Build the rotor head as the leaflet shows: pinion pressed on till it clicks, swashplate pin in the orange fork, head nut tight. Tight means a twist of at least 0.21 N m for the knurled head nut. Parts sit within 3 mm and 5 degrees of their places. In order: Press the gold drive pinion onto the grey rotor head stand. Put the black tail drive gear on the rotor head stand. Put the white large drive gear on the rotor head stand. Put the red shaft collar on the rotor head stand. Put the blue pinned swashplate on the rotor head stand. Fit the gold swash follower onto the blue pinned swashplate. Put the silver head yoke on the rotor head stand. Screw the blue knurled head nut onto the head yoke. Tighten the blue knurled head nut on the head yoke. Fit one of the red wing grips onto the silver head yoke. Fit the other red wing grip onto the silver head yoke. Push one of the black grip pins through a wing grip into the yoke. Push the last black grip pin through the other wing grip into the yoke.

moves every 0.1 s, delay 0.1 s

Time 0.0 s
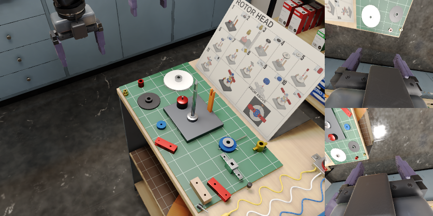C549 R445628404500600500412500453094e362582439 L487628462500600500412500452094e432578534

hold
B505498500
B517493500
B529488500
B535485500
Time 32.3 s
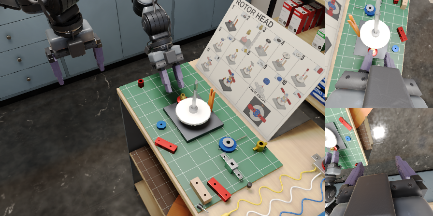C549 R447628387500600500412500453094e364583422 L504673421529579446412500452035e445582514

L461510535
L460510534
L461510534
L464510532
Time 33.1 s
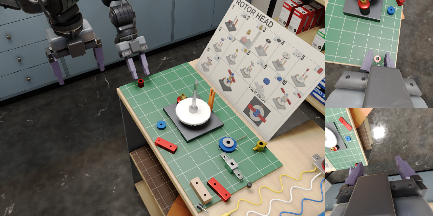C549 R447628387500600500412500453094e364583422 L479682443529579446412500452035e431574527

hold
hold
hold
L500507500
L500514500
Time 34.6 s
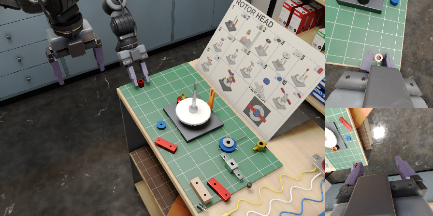C549 R447628387500600500412500453094e364583422 L479691443529579446412500452035e434577522

hold
hold
hold
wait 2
L502489498
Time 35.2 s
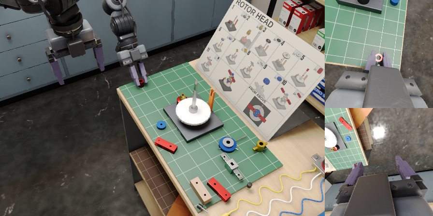C549 R447628387500600500412500453094e364583422 L479691443529579446412500452020e434577522

L505478495
L512471488
L520467480
L525464476
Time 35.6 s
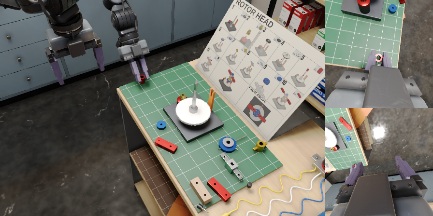C549 R447628387500600500412500453094e364583422 L483681439529579446412500452020e433575525

L525464476
L525464476
L525464475
L525464475
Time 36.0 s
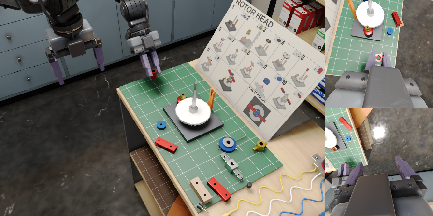C549 R447628387500600500412500453094e364583422 L493667430529579446412500452020e436576525

L525464476e510506489
L525464476
L525465475
L527468474
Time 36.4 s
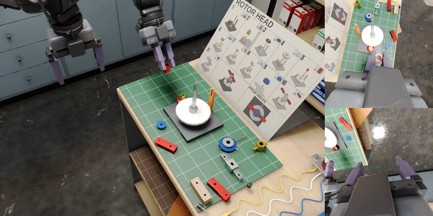C549 R447628387500600500412500453094e364582422 L505649418529579446412500452020e443580519

L529473472
L532483470
L531494470
L522504478
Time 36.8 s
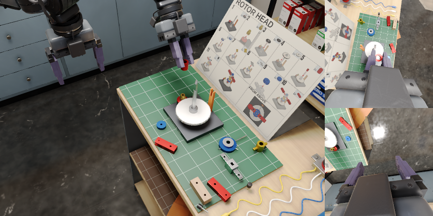C549 R447628387500600500412500453094e364582422 L517639406529579446412500452020e451583510

L512510489
L504508497
L501502499
hold
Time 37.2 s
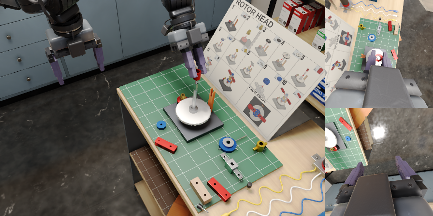C549 R447628387500600500412500453094e364582422 L523642400529579446412500452020e457584503

hold
hold
L500505500
L500510500
L500512500
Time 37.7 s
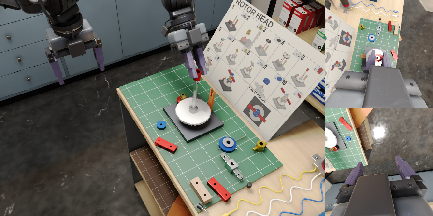C549 R447628387500600500412500453094e364582422 L523643400529579446412500452020e457584502

L500512500
L500511500
L500511501
L500511500
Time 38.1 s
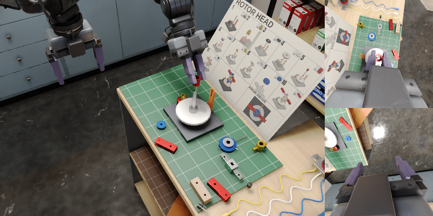C549 R447628387500600500412500453094e364582422 L523648400529579446412500452020e458584502

L500512500
L500512500
L499512501
L500514500
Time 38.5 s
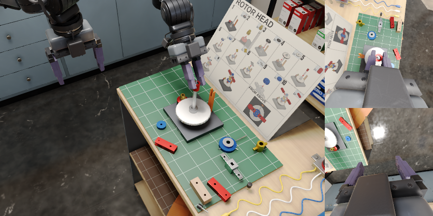C549 R447628387500600500412500453094e364582422 L523653400529579446412500452020e458584501

L500519500
L500525500
L500529500
L500528500
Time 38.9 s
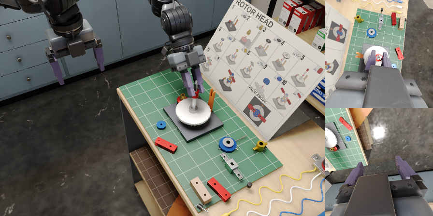C549 R447628387500600500412500453094e364582422 L523664400529579446412500452020e460585497

L500525500
L500518500
L500510500
hold
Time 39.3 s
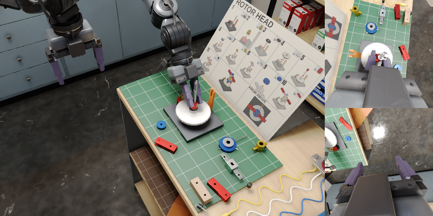C549 R447628387500600500412500453094e364582422 L523673400529579446412500452020e462585493

hold
hold
L500500500500500500511
hold
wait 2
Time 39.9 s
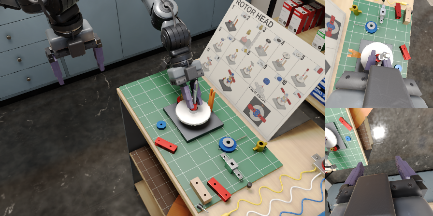C549 R447628387500600500412500453094e364582422 L523674400529579446412500452021e462585493

hold
hold
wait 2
L497489506
L494476511
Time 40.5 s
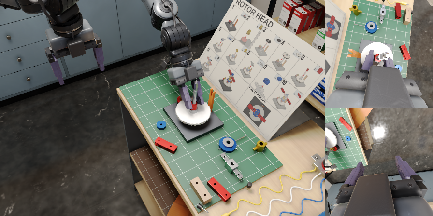C549 R447628387500600500412500453094e364582422 L523671401529579446412500452031e461585495

L495463510
L498452504
L500447500e488499514
L500449500
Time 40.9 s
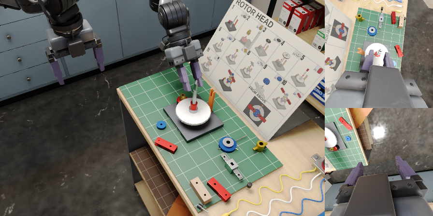C549 R447628387500600500412500453094e364583422 L522652404529579446412500452031e456584504

L499460499
L501472499
L500486500
L500496500
